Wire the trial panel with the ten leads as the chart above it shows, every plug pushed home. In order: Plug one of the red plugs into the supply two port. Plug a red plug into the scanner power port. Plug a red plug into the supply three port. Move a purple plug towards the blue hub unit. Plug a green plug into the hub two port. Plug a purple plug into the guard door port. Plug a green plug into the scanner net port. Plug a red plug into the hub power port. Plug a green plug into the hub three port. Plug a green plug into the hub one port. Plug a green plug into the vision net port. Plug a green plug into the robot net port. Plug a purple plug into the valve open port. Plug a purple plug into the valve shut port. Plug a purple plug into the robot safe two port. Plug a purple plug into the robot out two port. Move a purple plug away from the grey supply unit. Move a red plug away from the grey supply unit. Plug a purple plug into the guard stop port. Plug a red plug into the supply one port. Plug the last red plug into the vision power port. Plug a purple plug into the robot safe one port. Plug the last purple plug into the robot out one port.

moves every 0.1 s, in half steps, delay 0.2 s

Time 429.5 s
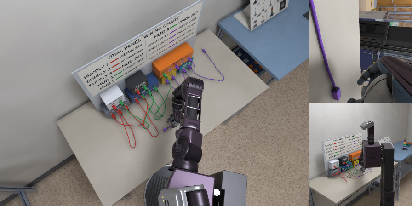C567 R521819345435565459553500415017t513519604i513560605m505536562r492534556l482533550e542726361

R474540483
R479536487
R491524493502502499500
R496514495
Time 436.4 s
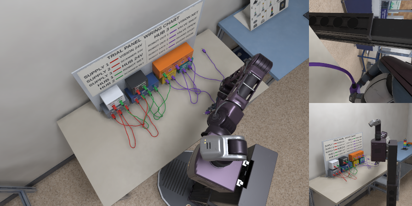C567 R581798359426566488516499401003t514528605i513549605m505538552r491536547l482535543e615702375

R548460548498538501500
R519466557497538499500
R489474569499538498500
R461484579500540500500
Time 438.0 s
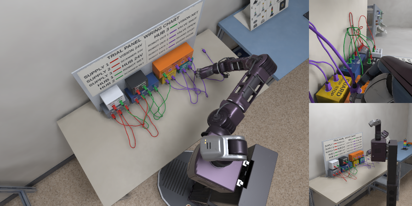C567 R561786419450567555424496435003t513528605i513549605m505538552r491536547l482535543e616702375

R470536538t500512496
R479534524502504499500
R486524512
R493512503
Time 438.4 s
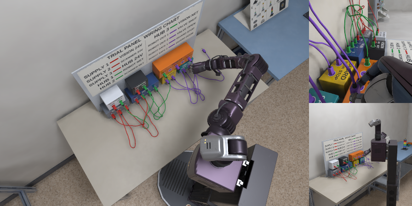C567 R555792429456567560417496444003t513528605i513549605m505538552r491536547l482535543e611709379

R497504499
hold
hold
hold
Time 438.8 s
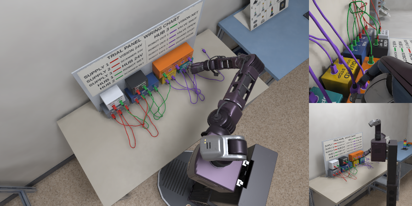C567 R553794430457567561417496445003t513528604i513549605m505538552r491536547l482535543e608711381

hold
R497498499
R489498505499498498500
R479498513497496497500
R473500519
R473500524497498499500
R479498522499498498500
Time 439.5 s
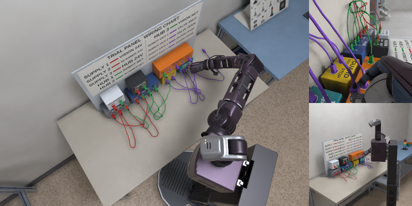C567 R551794432457568559417496444003t513528604i513549605m505538552r491536547l482535543e606713383

R483498516
R489498511501498497500
R492498507503496497500
hold
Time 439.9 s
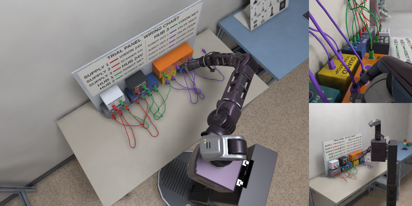C567 R548794436457569558418497443003t513528604i513549605m505538552r491536547l482535543e604714384

hold
hold
R491500506502498499500t501514495i503485494
R489500511503496497500t502522491i504478490m500500501
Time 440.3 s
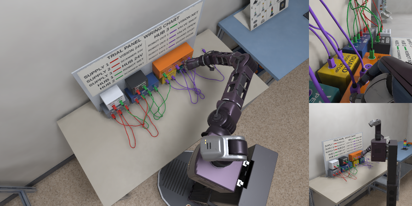C567 R547794437456569558419498441003t513528604i513549605m505538552r491536547l482535543e603715384

R486500514506494493500t502524490i504476488
R485500517505492491500i503475488
R483500518506492493500
R484500519506492493500t500523490m500500499
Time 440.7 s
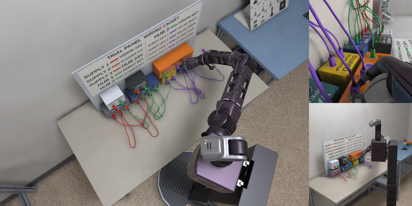C567 R546794438457569558421502439002t514529604i513549605m505538553r491536547l482535543e602716385

hold
hold
R489502511
hold
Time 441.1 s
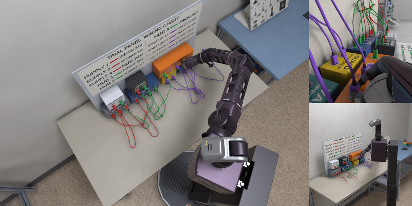C567 R545794439457569558424507435002t516529604i514549606m505538553r491536547l482535543e600717386

hold
R491502506t498512496i501486495
R496502500t499500500i500499500
R498502496t500498500i500502500
R500500494t500496500i501504500
R501496491t499491500i500510500m500500502r500500501l500500501
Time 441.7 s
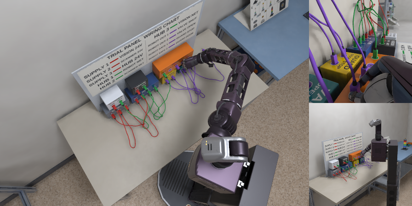C567 R545794439457569558424507435003t516528604i513550606m505538552r491536547l482535543e601717386

R503490490t498490500i499509500m500499506r500499504l500498504
R505480487t498495500i499505499m500498506r500499503l500499503
R511472485m500499506r500499505l501498504
R514464477t499501500m500500504l501499503
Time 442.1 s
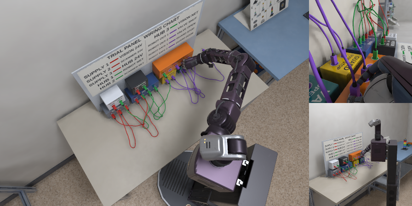C567 R546793438457569558424507435017t514518604i513560606m505537556r491535550l481534545e603714385

R517460474m500501503r500499504
R515464474m500500502r500500502l500500501e532476478
R510474481m500500501l500500501
R504488490r500500501
